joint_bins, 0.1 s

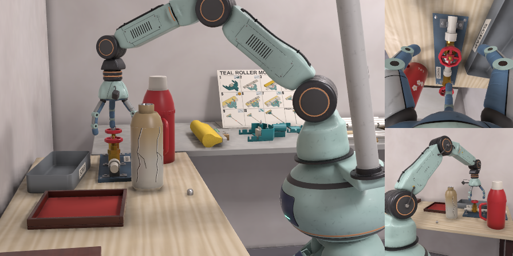R joints 19 33 72 4 65 -2, 544 -193 932, 0 0 -100, 94 -33 0, 120, tips 0 -68 147, 59 34 147, -58 34 147. Torso joints 201. Base. Camera 373 1413 1227, -5 -98 -18, -100 5 0

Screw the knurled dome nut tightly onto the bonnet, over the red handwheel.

132 118 138 129 129 112 187 128 129 128 126 127 128 130 126 128 128 128 128 128
